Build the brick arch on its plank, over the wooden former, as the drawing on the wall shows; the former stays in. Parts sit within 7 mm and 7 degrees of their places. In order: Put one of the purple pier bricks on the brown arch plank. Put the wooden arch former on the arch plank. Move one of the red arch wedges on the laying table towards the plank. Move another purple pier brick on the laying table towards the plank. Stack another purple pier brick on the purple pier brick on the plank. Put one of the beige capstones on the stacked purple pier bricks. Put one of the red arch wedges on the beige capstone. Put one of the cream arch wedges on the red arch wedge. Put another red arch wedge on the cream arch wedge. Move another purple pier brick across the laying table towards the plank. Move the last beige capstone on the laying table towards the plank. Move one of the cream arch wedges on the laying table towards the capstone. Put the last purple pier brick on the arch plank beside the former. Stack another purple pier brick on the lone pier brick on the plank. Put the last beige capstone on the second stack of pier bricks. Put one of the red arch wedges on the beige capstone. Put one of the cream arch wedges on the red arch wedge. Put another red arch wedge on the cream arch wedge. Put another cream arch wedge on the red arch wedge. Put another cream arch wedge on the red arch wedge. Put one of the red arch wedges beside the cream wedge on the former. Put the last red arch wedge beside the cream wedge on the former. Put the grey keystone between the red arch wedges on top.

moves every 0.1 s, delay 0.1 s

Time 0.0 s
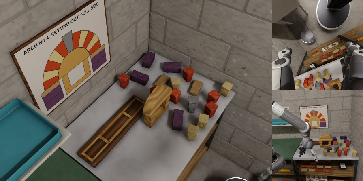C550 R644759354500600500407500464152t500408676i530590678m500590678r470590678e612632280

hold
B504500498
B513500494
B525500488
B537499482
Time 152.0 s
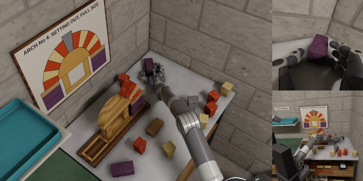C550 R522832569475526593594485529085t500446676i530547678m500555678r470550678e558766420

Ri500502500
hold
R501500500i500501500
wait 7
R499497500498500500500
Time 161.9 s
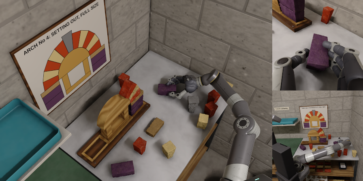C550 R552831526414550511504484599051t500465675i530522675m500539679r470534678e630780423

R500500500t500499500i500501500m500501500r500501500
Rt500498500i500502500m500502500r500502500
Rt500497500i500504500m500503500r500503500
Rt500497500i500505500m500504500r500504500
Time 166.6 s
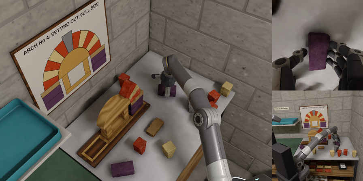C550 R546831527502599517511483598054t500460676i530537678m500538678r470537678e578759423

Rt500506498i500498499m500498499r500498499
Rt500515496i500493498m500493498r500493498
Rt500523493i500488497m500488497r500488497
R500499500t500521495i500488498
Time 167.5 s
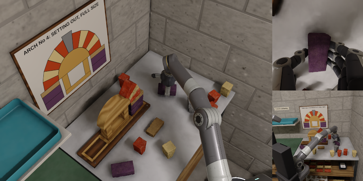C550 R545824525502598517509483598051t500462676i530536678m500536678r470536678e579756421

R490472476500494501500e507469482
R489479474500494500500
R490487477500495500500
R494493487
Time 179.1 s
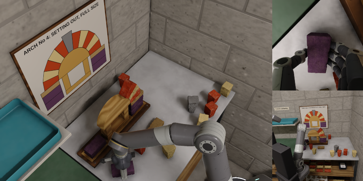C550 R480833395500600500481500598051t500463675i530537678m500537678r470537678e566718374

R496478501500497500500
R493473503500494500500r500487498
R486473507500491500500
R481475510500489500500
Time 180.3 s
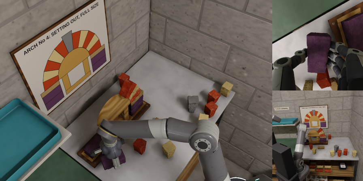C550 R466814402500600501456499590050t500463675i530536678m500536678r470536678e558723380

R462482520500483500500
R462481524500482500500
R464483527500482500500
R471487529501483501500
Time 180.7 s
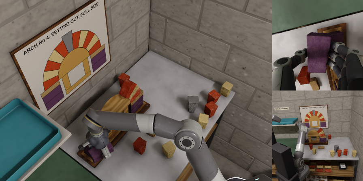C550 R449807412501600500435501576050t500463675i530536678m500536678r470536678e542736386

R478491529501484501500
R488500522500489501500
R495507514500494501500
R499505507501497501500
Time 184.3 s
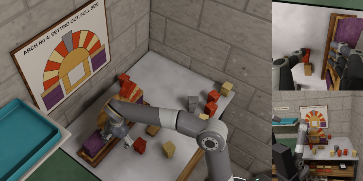C550 R483799421499600503419497558069t500453676i530545678m500545678r470545678e572718377

R539516533499500499500
R538516534
R537517534499501500500
R537518534
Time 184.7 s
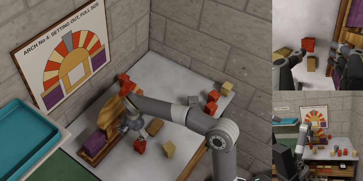C550 R498806434499600502419498558069t500453676i530545678m500545678r470545678e579717378

R535518535e513505514
R535520535499500499500
R533521534
R530521531
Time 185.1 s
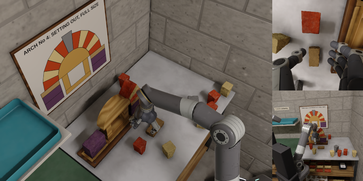C550 R514814449500600500419499559069t500453676i530545678m500545678r470545678e584720385

R526520526
R520518520500501500500
R512512512
R504505504
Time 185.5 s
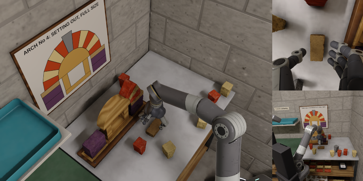C550 R524823460499600500419500559069t500453676i530545678m500545678r470545678e587723390

hold
R500499500
hold
R500504500
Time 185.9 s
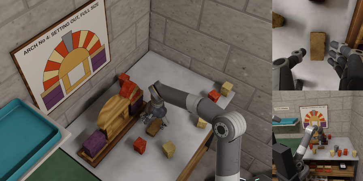C550 R524823460500600500419500559069t500453676i530545678m500545678r470545678e587723390

R500513500
R500520500
R500521500500499500500
R500517500t500508500i500492500m500492500r500491500
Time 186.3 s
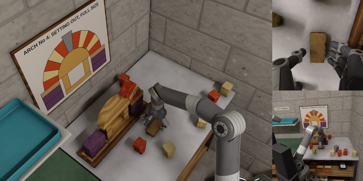C550 R524830460500600500419500559069t500453676i530545678m500545678r470545678e587725393

R500512500t500512500i500488500m500488500r500488500
R500508500t500512500i500488500m500488500r500488500
Rt500503500i500499500m500499500r500498500
Rt500508498i500498499m500497499r500496499
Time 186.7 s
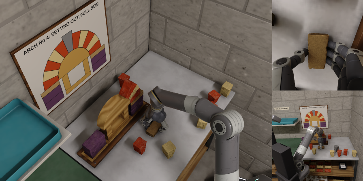C550 R524834460500600500419499558053t500460676i530536678m500536678r470536679e587726394

Rt500517495i500493498m500493498r500492497
Rt500522494i500489498m500489498r500489497
R501499500i500490498m500490498
R500495500t500522494i500488497m500488497r500487497e502496502
R500488500e502489503
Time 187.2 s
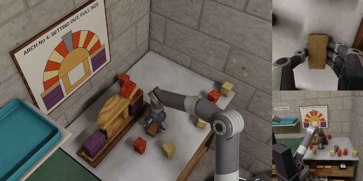C550 R524834460500600500419500558051t500462675i530536678m500536678r470536678e587725394

R500481500e500482501
R500474500i500488498m500488498e500479498
R500472500e500478497
R500474500e500478498
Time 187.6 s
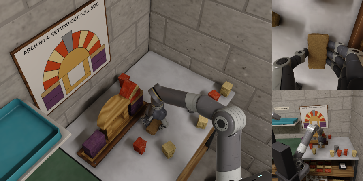C550 R524824460500600500419500559050t500462675i530536678m500536678r470536678e587716394

R500478500e499479500
R500479500e499480500
R500478499e500480500
R500478499e500480500
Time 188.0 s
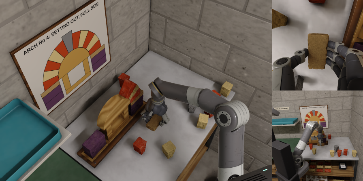C550 R524816461500600500419500558050t500462675i530536678m500536678r470536678e587707394

R500480500e500480500
R500480500e499481501
R500479500e500480500
R500478500e500480500
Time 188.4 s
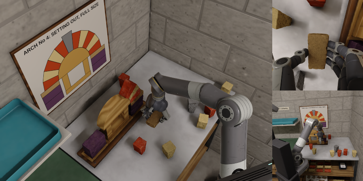C550 R524807460500600500419500558050t500462675i530536678m500536678r470536678e587698394

R500479500e500480500
R500479499e500480500
R501479499e500480500
R501480500e499480500
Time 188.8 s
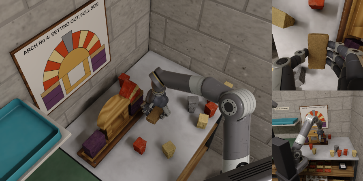C550 R524798460500600500419500558050t500462675i530536678m500536678r470536678e588690394

R500483500e499481501
R500488500e499485502
R500494500e500493502
hold
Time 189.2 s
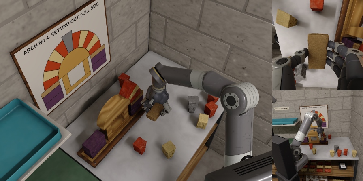C550 R524792461500600500419500558050t500462675i530536678m500536678r470536678e587683395

hold
hold
hold
R490497490
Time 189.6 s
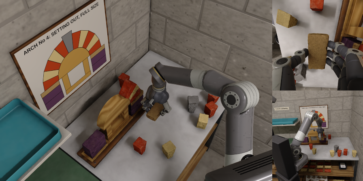C550 R524792461500600500419500558050t500462675i530536678m500536678r470536678e587684395

R479496480
R469494471500500500500
R464494467
R462495465500500501500
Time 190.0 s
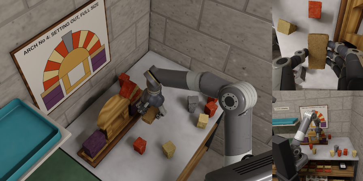C550 R512791449500600500419500559050t500462675i530536678m500536678r470536678e582682391

R460495464
R459495464499500501500
R459495464e483502498
R459495465e483503499
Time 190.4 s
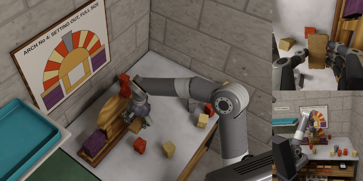C550 R493789433499600500419499559050t500462675i530536678m500536678r470536678e574681389

R459495466500501501500
R457495468500501502500
R456497470
R453498475499500501500
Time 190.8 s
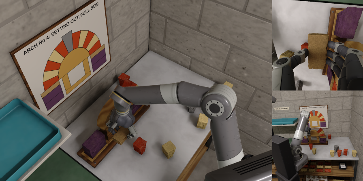C550 R474788419497600500420498560050t500462675i530536678m500536678r470536678e563684388

R450500481
R449503493499500501500
R450505504
R456507516
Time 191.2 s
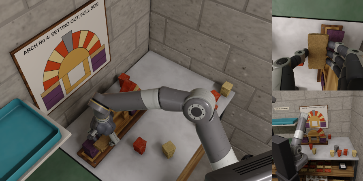C550 R454790414497600498420499560050t500462675i530536678m500536678r470536678e546695392

R465508522500501501500
R479511520
R491512515501500501500e491516508
R498507507
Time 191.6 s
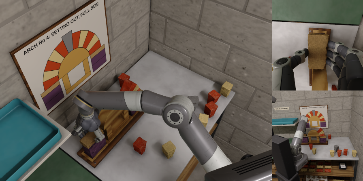C550 R441796423497600498420499561050t500462675i530536678m500536678r470536678e535707395

hold
R501498500
hold
hold
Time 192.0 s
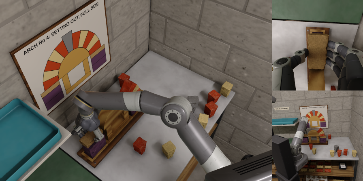C550 R441796424497600498420498560050t500462675i530536678m500536678r470536678e535707396

hold
R502504501
R503509503501500500500
R503510503
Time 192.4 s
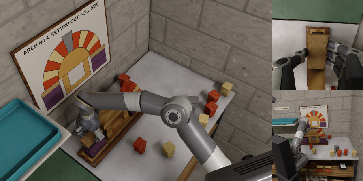C550 R441799424497600499420498560050t500462675i530536678m500536678r470536678e536707396

R502508502
R502506501
R501504501t500516496i500491498m500491498r500491498
R501502501t500506499i500497500m500497500r500497500
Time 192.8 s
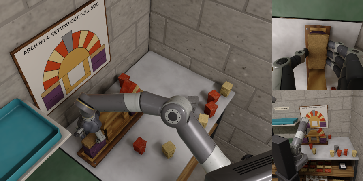C550 R442802425497600499420498560050t500462675i530536678m500536678r470536678e536708397

Rt500499500i500501500m500501500r500501500
Rt500498500i500502500m500502500r500502500
Rt500497500i500503500m500503500r500503500
Rt500496500i500504500m500504500r500504500
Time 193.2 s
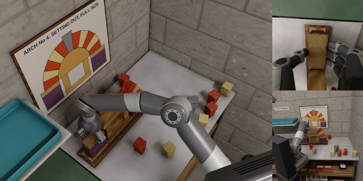C550 R442802425497600499420498560056t500459676i530538678m500538678r470538678e536708397

Rt500492500i500507500m500507500r500507500
Rt500494500
hold
R500499500
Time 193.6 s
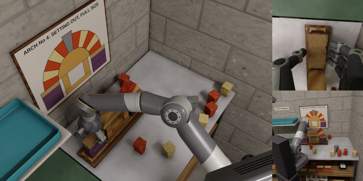C550 R442802425497600499420498560068t500453676i530544678m500544678r470544678e536708397

R499492499m500501500
R500484497499500501500
R506478493496500504500
R514475490493500507500t500501500i500499500m500499500r500499500
